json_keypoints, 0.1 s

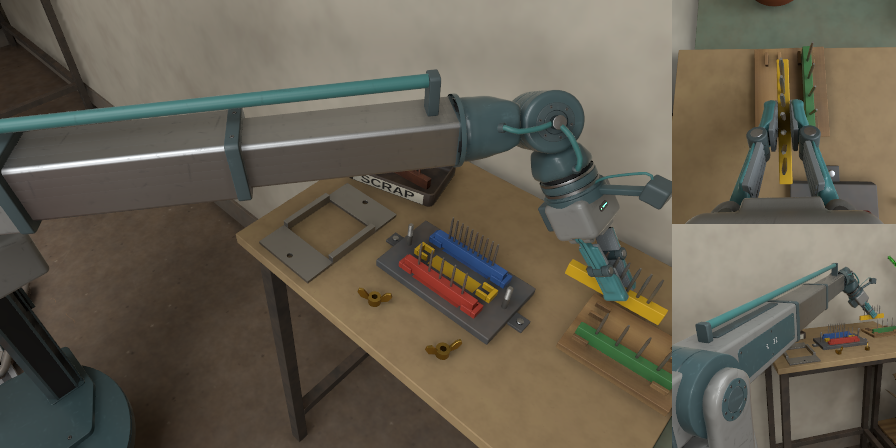R 779 703 93, 65 2 -76, 3 -100 0, 11. Base. Camera 830 180 609, -52 48 -71, 70 71 -2
{"arm": {"points": [700.3, 700.6, 183.5, 778.3, 719.0, 92.9, 779.4, 688.0, 92.8]}, "base": [0.0, 0.0, 0.000]}

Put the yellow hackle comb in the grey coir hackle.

{"arm": {"points": [635.5, 678.2, 199.2, 713.9, 690.0, 108.6, 714.3, 669.9, 108.5]}}
